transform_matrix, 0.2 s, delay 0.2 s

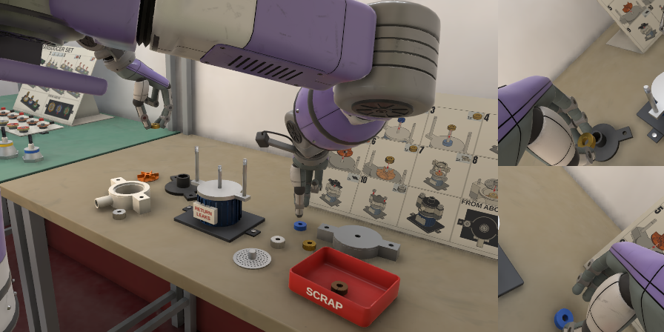R 545 -146 53, 0 0 -100, 91 42 0, 35, tips 15 22 124, 24 72 126, 7 72 125, -10 40 66. L 459 177 185, 0 1 -100, -97 26 0, 14, tips 16 -33 124, 24 -63 125, 6 -60 125, -10 -43 56. Base. Camera -167 -525 416, 77 55 -33, 59 -81 3
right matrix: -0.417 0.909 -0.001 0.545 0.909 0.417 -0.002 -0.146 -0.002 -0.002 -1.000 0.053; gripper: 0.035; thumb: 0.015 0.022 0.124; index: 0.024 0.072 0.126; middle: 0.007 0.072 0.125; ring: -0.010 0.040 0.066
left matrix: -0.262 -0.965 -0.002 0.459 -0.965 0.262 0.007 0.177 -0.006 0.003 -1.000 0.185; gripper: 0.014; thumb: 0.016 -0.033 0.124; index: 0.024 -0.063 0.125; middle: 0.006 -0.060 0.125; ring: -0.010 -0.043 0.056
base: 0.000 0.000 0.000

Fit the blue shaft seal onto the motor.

right matrix: -0.413 0.911 0.000 0.547 0.911 0.413 0.001 -0.146 0.001 0.000 -1.000 0.038; gripper: 0.039; thumb: 0.015 0.020 0.124; index: 0.024 0.074 0.126; middle: 0.007 0.074 0.125
left matrix: -0.262 -0.965 -0.002 0.459 -0.965 0.262 0.006 0.177 -0.006 0.003 -1.000 0.185; gripper: 0.000; thumb: 0.018 -0.043 0.121; index: 0.023 -0.055 0.122; middle: 0.006 -0.058 0.124
